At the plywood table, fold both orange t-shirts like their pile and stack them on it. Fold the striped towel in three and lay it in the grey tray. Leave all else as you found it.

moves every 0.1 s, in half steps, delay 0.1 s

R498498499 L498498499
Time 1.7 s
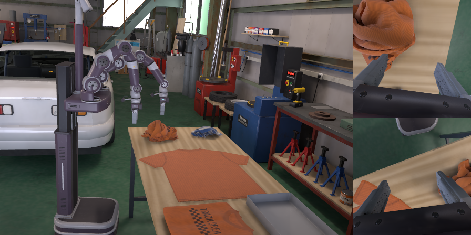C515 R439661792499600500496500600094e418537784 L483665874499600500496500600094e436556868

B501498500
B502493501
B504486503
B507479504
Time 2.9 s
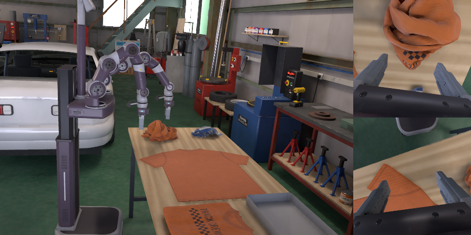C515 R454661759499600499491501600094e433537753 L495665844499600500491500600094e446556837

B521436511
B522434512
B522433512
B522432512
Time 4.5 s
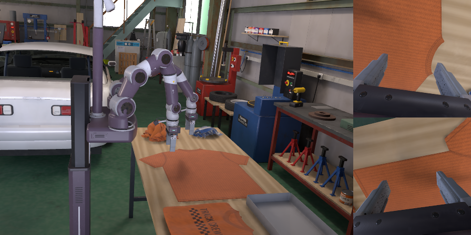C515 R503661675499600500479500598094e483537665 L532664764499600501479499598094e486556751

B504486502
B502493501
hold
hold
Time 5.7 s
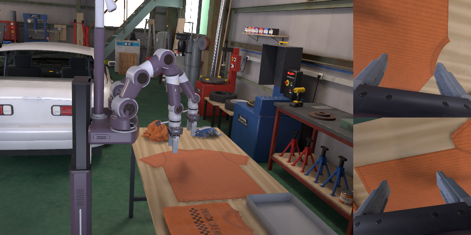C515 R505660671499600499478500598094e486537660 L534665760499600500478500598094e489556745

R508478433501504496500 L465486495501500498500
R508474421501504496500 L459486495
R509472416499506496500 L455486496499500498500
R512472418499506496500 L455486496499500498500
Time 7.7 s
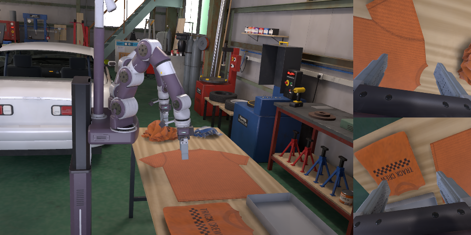C515 R517633585512599501495500600094e471525614 L489650757507600502477500597094e460530743

R508476435 L464490498
R505482453498502499500 L473492500
R502490477 L485496500
R498496494
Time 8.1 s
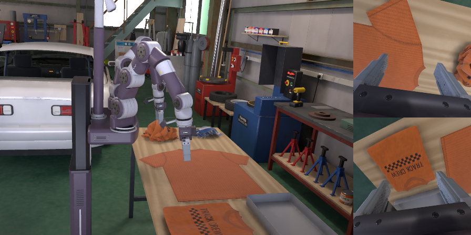C515 R518628573514599501497500600094e471526608 L483648756509600502477500597094e454527742

L499500502
hold
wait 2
L496498501
R496496501
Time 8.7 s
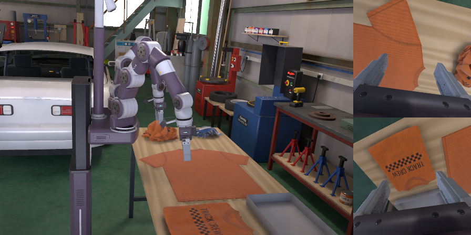C515 R518628572514599500498500600094e471526608 L483648756508600502477500597094e454527742

hold
hold
hold
R499506513500492500500 L496500499500506500500
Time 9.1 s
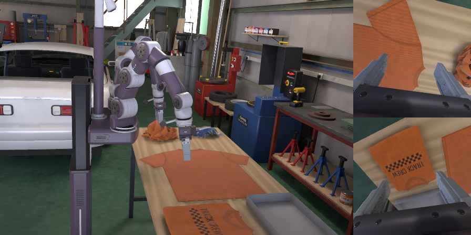C515 R518628572514599500498500600094e471526608 L482648756508600502477500597094e453526742

R500514523500484500496 L493502496500514500496
R499522534499476502500 L491504492501520502500
R499526540497472503494 L489506491501524502500
R499528540497470503500 L488510489501524502500
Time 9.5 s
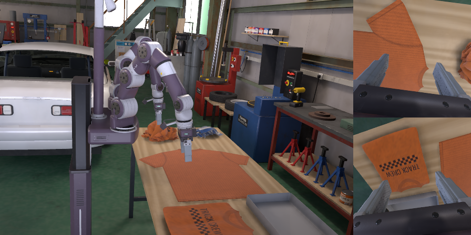C515 R519632577512599501484501599088e472526608 L481649755508600502488499599090e453527742

R499530540499470502497 L488512489501524502495
R501532539499470502500 L488514489501526502500
R498532538499470502500 L488516489501526502500
R498532538499470502500 L488516489501524502500
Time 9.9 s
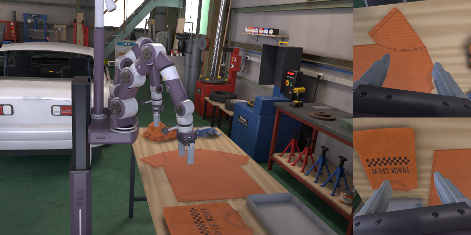C515 R519639586510600502462502592085e476528610 L479652752506600501508499600085e455528742

R500534535499470502495 L488518489501524502495
R499534534497470503500 L491520490501526502500
R497534534497468503500 L491520490501526502500
R498536536499468502500 L488522489501524502500
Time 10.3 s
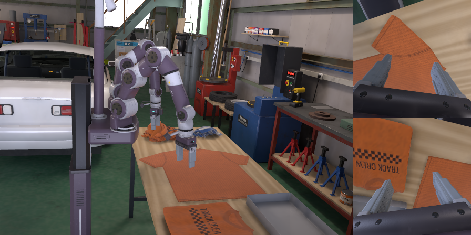C515 R519647594506600502441502581080e481531611 L477657750505600500527499596080e457531742

R499536534499470502496 L488522489501524502496
R499538532499470502500 L488524489501526502500
R500538529499470502497 L488526489501524502497
R498540528499470502500 L489526491501524502500
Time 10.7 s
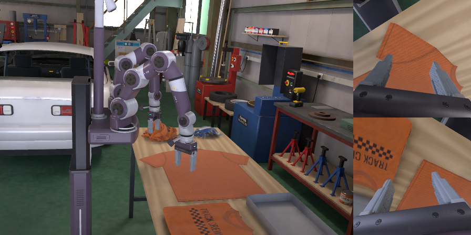C515 R519656601504600502424501564073e487535613 L475662747503600500545499589073e460536742

R498538528496470501500 L491526490501524502500
R498538528497470503500 L490526488501526502500
R500540527499470502494 L488526489501526502494
R499540525498470501500 L489528491501526502500
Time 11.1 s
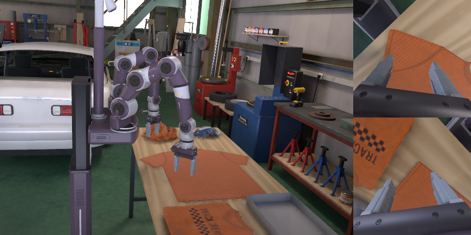C515 R520665607501600501411500545067e494541615 L473669745501600500561499579066e462541741

R497542526500470500497 L491530490500528500497
R499542525500470500500 L490532488500530500500
R498544521500470500496 L488534489500530500496
R500546521499470498500 L489538491500530500500
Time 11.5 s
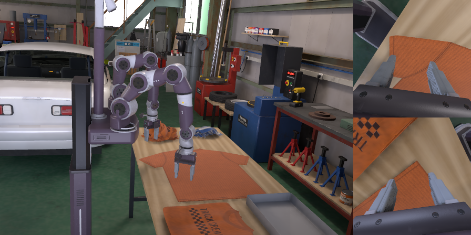C515 R520675612500600500403500523060e501549617 L471676742500600500577500564060e462548739

R498546523499470498496 L491542490499530498496
R498548523500470500500 L491546490499530498500
R497550520500470500496 L491546490499530498496
R499550519499470498500 L491548490500530500500
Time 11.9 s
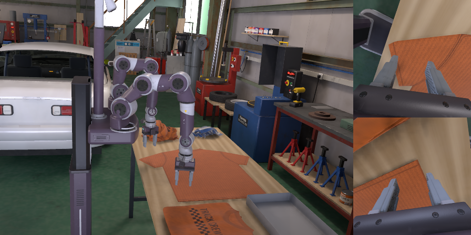C515 R520686617500600500400500500052e507558619 L469686740500600500590500544052e464557738

R499548517499470498500 L491548490500530500500
R498540515500476500500 L491540490500524500500
R499528511500482500500 L494528493499516498500
R497512505 L495514497499508498500
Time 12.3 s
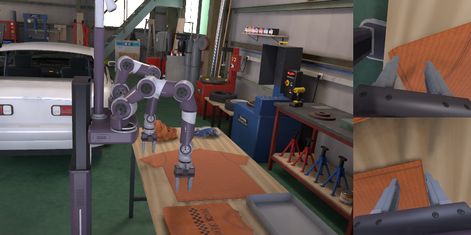C515 R520696620499600500402499480052e512568621 L468696738500600500597500525052e468567738

R496502501501498498497 L496502499500502500497
R498498501501500498497e476504503 L498498501500500500497e470500490
Re476504503 Le471500492
Re482502503
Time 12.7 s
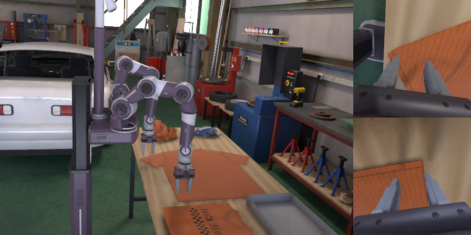C515 R520697621500600500403500477049e512570622 L468697738500600500597500523049e466569737

Re486502502
Re486502502
R498498501e486502502 L498500501
Re486502502
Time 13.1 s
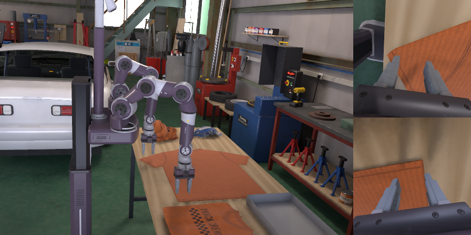C515 R520697621500600500403500477049e511570622 L468697738500600499597500523049e465569737

Re486502502
Re486502502
R498498501500500500500
hold
R500502500 L498502501
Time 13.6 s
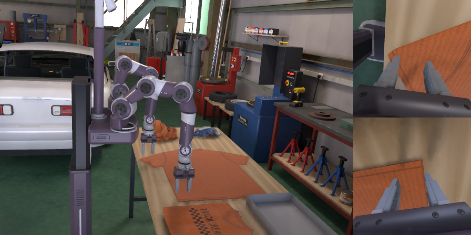C515 R520697621500600500403500477049e511570622 L467697738500600499597500523049e465570737

R499508498 L498506499
R501512496 L498512499e513514501
R501516496 L498518499502500499500e519518501
R503520495 L498520499
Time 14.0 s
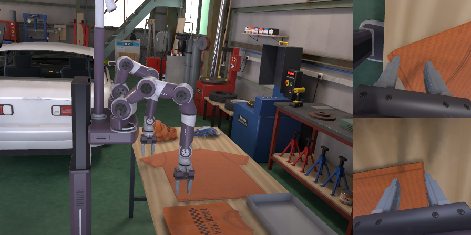C515 R520699620500600500403500477049e512572622 L467699737500600500597500523049e466571737

R503520495 L498520499
R501516496 L498518499e518520503
R501512496e503508497 L498514499e520516503
R499508498e503506497 L498508499e513510501
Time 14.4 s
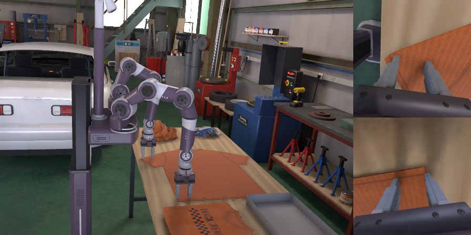C515 R521703619500600500403500477049e513576621 L467703737500600500597500523049e469576737

Re485506504 L498502501
hold
hold
hold
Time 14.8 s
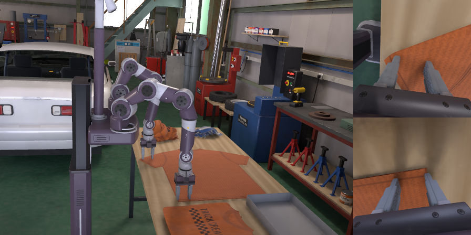C515 R521705619500600500403500477049e512578621 L467704737500600500597500523049e471577738

R498500501 L500500500
R498502501 L500502500
R498502499 L498504501
R498502499
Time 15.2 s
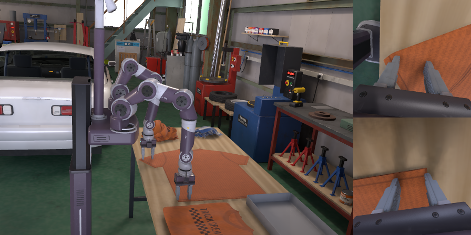C515 R521705619500600500403500477049e512578620 L467705737500600500597500523049e471577738

R498504501 L498502501
L498504501
R498504501 L498504501
L498504501
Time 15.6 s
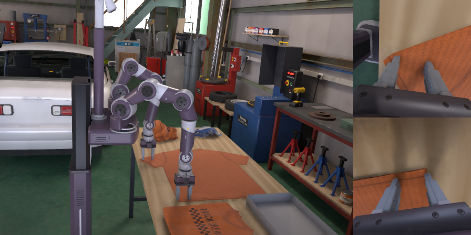C515 R521705619501600500403501477049e512579620 L467706737500600500597500523049e471578738

R498502501500500500494 L498504501500500500495
hold
L498502501500500500497
hold
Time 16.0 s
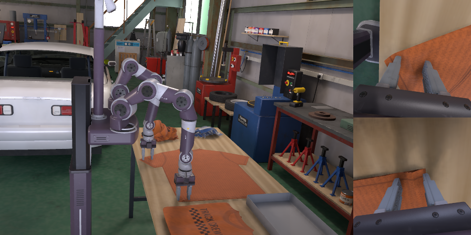C515 R521705619501600500403501477043e512579620 L467706737500600500597500523042e471578738

R498504501500500500494 L498502501500500500495
hold
R498502501
hold
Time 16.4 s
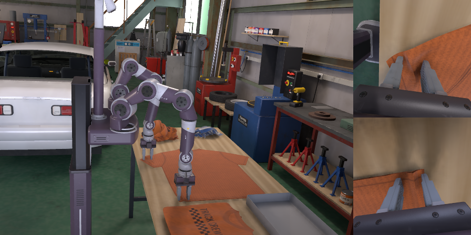C515 R521705619501600500403501477038e512579620 L467706737500600500597500523037e471578738

R498502501500500500493 L498504501502500499494
hold
L498502501500500500500
R496504501
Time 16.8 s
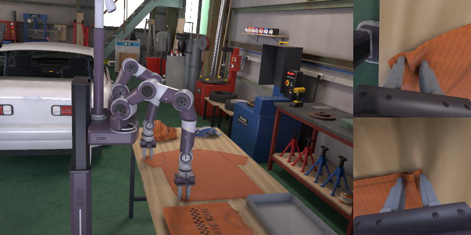C515 R522705619501600500403501477031e512579620 L467706737500600501597499523031e471578738

R496502501500500500494 L498502501500500500493
hold
hold
L498504499
R496504501498500501493 L498504499500500500493
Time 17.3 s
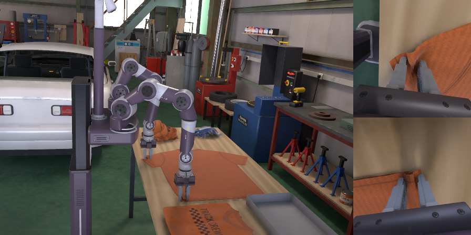C515 R521705619501600500403501477025e512579620 L467706737500600500597500523025e471578738

L498502501
hold
R496502501
R496502501501500502493 L498504501500500500494
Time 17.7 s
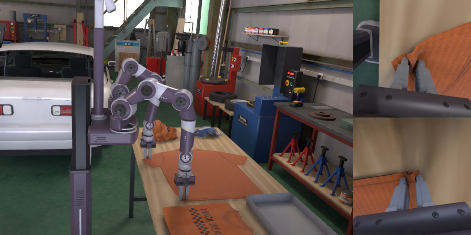C515 R521705619501600500403501477019e512579621 L467706737500600500597500523018e471578738

hold
R498504501500500500500 L498502501
hold
R498502501500500500495 L498502501500500500495
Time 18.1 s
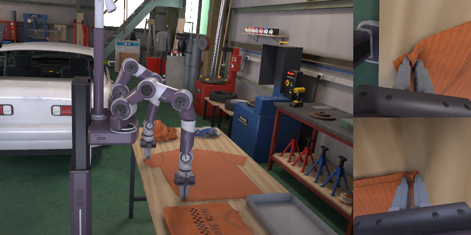C515 R521705619501600500403501477013e511579621 L467706737500600500597500523013e471578738

hold
L498504501
hold
L498502501500500500495
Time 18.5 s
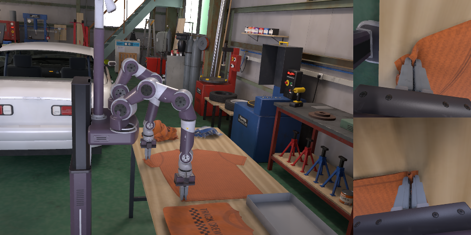C515 R521705619501600500403500477007e511579621 L467706737500600500597500523007e471578738

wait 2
L498504499
R498504501
hold
L498502501
R498502501
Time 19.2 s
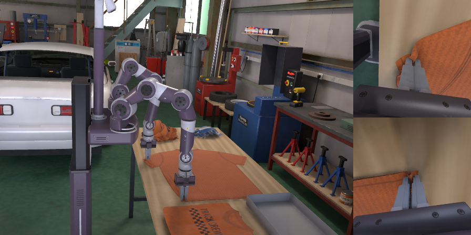C515 R521705619501600500403501477007e511579621 L467706737501600500597499523004e471578738

hold
L498504501
hold
R498504501
L498502501
hold
R498502501
L498504501
hold
R498504501
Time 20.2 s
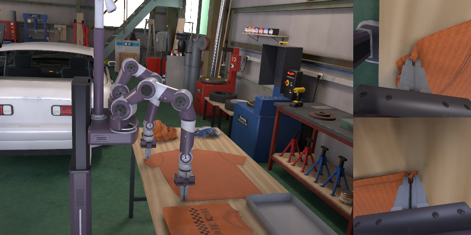C515 R521705619501600500403501477007e511579621 L467706737500600500597500523004e471578738

L498502501
hold
R498502501
L498504501
hold
R498504501
L498502501
hold
R498502501
L498504501
hold
R498504501
L498502501
hold
R498502501
L498504501
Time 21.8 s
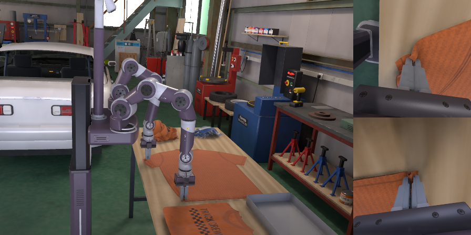C515 R521705619501600500403501477007e511579621 L467706737500600500597500523004e471578738

hold
R498504501
L498502501
hold
R498502501
L498504501
hold
hold
R498504501 L498502501
hold
hold
R498502501 L498504501
hold
hold
R498504501 L498502501
hold
hold
R498502501 L498504501
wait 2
R498496501499500502500 L498488501
